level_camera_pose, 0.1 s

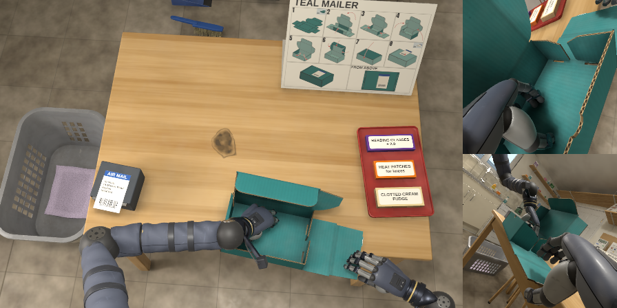R 333 1364 228, -61 70 36, -60 -71 36, 59, tips 15 10 124, 21 84 125, 4 84 125, -13 84 122, -27 85 110. L 75 1366 346, 0 100 0, -75 1 -66, 55, tips 15 -11 125, 24 -81 125, 6 -81 126, -10 -40 66, -22 -39 60. Base. Camera 2124, -1 92 39, 100 1 0
R583841307439570536440429536059t500500500i500500500m500500500r500500500l500500500 L519842336500600500425501434055t500500500i500500500m500500500r500500500l500500500 B500500500

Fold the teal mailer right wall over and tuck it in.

R579842308439571536440429536059l499502499 L519845336501600501426502433040t506490500m500501501
